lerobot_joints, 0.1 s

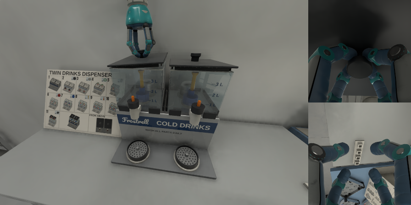R joints 71 50 -64 133 70 -101 112, 369 -172 1017, 28 -8 -96, 91 -31 29, 42, tips 0 -28 123, 28 0 123, 0 28 123, -28 0 123. L joints 85 67 -73 97 -78 88 24, 480 284 1087, 0 -7 -100, 91 -41 3, 17, tips 0 15 119, 14 0 119, 0 -16 120, -16 0 120. Torso joints 503. Base. Head 30 30. Camera 155 46 1121, 75 44 -50, 51 -86 0
{"right_j1.pos": 70.7, "right_j2.pos": 50.1, "right_j3.pos": -63.9, "right_j4.pos": 132.8, "right_j5.pos": 69.7, "right_j6.pos": -100.9, "right_j7.pos": 111.6, "right_grip.pos": 34, "right_thumb_x.pos": 0.0, "right_thumb_y.pos": -27.7, "right_thumb_z.pos": 123.0, "right_index_x.pos": 27.9, "right_index_y.pos": 0.0, "right_index_z.pos": 123.1, "right_middle_x.pos": 0.0, "right_middle_y.pos": 28.0, "right_middle_z.pos": 123.2, "right_ring_x.pos": -28.0, "right_ring_y.pos": 0.0, "right_ring_z.pos": 123.1, "left_j1.pos": 85.2, "left_j2.pos": 67.5, "left_j3.pos": -72.7, "left_j4.pos": 97.3, "left_j5.pos": -77.6, "left_j6.pos": 87.9, "left_j7.pos": 23.8, "left_grip.pos": 13, "left_thumb_x.pos": 0.0, "left_thumb_y.pos": 14.5, "left_thumb_z.pos": 119.1, "left_index_x.pos": 14.0, "left_index_y.pos": 0.0, "left_index_z.pos": 119.2, "left_middle_x.pos": 0.0, "left_middle_y.pos": -15.7, "left_middle_z.pos": 120.3, "left_ring_x.pos": -16.2, "left_ring_y.pos": 0.0, "left_ring_z.pos": 119.9, "t1.pos": 502.8, "forward.pos": 0.0, "left.pos": 0.0, "turn_left.pos": 0.0, "pan.pos": 30.4, "tilt.pos": 30.1}

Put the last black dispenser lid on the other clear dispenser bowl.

{"right_j1.pos": 70.7, "right_j2.pos": 50.2, "right_j3.pos": -63.9, "right_j4.pos": 132.8, "right_j5.pos": 69.7, "right_j6.pos": -100.8, "right_j7.pos": 111.6, "right_grip.pos": 34, "right_thumb_x.pos": 0.0, "right_thumb_y.pos": -27.5, "right_thumb_z.pos": 123.0, "right_index_x.pos": 27.3, "right_index_y.pos": 0.0, "right_index_z.pos": 123.0, "right_middle_x.pos": 0.0, "right_middle_y.pos": 28.3, "right_middle_z.pos": 123.3, "right_ring_x.pos": -27.9, "right_ring_y.pos": 0.0, "right_ring_z.pos": 123.1, "left_j1.pos": 85.2, "left_j2.pos": 66.5, "left_j3.pos": -73.2, "left_j4.pos": 96.1, "left_j5.pos": -77.5, "left_j6.pos": 88.7, "left_j7.pos": 23.5, "left_grip.pos": 2, "left_thumb_x.pos": -1.0, "left_thumb_y.pos": -9.3, "left_thumb_z.pos": 100.3, "left_index_x.pos": -17.0, "left_index_y.pos": 2.0, "left_index_z.pos": 95.2, "left_middle_x.pos": -2.0, "left_middle_y.pos": 19.3, "left_middle_z.pos": 88.3, "left_ring_x.pos": 19.7, "left_ring_y.pos": 2.0, "left_ring_z.pos": 88.9, "t1.pos": 502.9, "forward.pos": 0.0, "left.pos": 0.0, "turn_left.pos": 0.0, "pan.pos": 30.4, "tilt.pos": 30.1}
